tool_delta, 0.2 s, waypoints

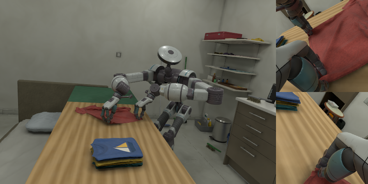R -151 516 1257, -2 100 -2, -72 -2 -70, 0, tips 18 49 153, 30 62 155, 5 64 155. L 67 530 1427, -3 100 -2, 78 3 63, 13, tips 21 -37 153, 30 -71 155, 6 -69 154. Base. Camera 551, 3 22 97, 99 -11 0

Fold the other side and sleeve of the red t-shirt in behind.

R500501501501500500501t507537483i498475488m502487493 L500497505500499500487t500490500i500508500m500508500 B500500500
